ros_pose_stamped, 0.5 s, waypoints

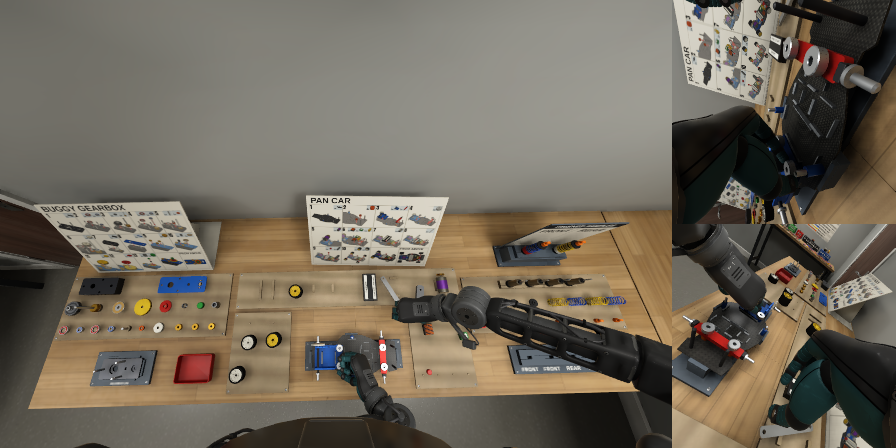R 222 -205 111, 0 0 -100, -1 100 0, 17, tips 15 25 124, 15 70 125, 7 44 74, -10 40 66. L 77 -15 49, -2 71 -71, -100 1 4, 9, tips 15 -31 125, 16 -66 125, 7 -44 74, -10 -40 66. Base. Head 0 69. Camera 216 0 887, 36 0 -93, 0 -100 0
right_pose: {position: {x: 0.2219, y: -0.2051, z: 0.1113}, orientation: {x: -0.004, y: 1.000, z: 0.001, w: 0.001}}
right_gripper: {position: 0.0172}
right_thumb: {thumb_x: 0.0152, thumb_y: 0.0245, thumb_z: 0.1240}
right_index: {index_x: 0.0150, index_y: 0.0696, index_z: 0.1253}
right_middle: {middle_x: 0.0065, middle_y: 0.0438, middle_z: 0.0738}
right_ring: {ring_x: -0.0100, ring_y: 0.0403, ring_z: 0.0661}
left_pose: {position: {x: 0.0770, y: -0.0149, z: 0.0495}, orientation: {x: -0.646, y: 0.660, z: 0.281, w: 0.259}}
left_gripper: {position: 0.0088}
left_thumb: {thumb_x: 0.0154, thumb_y: -0.0308, thumb_z: 0.1246}
left_index: {index_x: 0.0156, index_y: -0.0657, index_z: 0.1252}
left_middle: {middle_x: 0.0066, middle_y: -0.0435, middle_z: 0.0740}
left_ring: {ring_x: -0.0100, ring_y: -0.0405, ring_z: 0.0662}
base: {forward: 0.0000, left: 0.0000, turn_left: 0.000}
head: {pan: -0.002, tilt: 1.201}

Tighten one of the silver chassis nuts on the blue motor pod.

right_pose: {position: {x: 0.2223, y: -0.2045, z: 0.1115}, orientation: {x: -0.004, y: 1.000, z: 0.001, w: 0.001}}
right_gripper: {position: 0.0173}
right_thumb: {thumb_x: 0.0153, thumb_y: 0.0244, thumb_z: 0.1240}
right_index: {index_x: 0.0150, index_y: 0.0699, index_z: 0.1254}
right_middle: {middle_x: 0.0065, middle_y: 0.0441, middle_z: 0.0737}
right_ring: {ring_x: -0.0099, ring_y: 0.0404, ring_z: 0.0655}
left_pose: {position: {x: 0.0778, y: -0.0151, z: 0.0489}, orientation: {x: -0.614, y: 0.690, z: 0.269, w: 0.272}}
left_gripper: {position: 0.0000}
left_thumb: {thumb_x: 0.0203, thumb_y: -0.0695, thumb_z: 0.1060}
left_index: {index_x: 0.0219, index_y: -0.0306, index_z: 0.1088}
left_middle: {middle_x: 0.0067, middle_y: -0.0435, middle_z: 0.0691}
left_ring: {ring_x: -0.0100, ring_y: -0.0405, ring_z: 0.0608}
head: {pan: -0.005, tilt: 1.201}
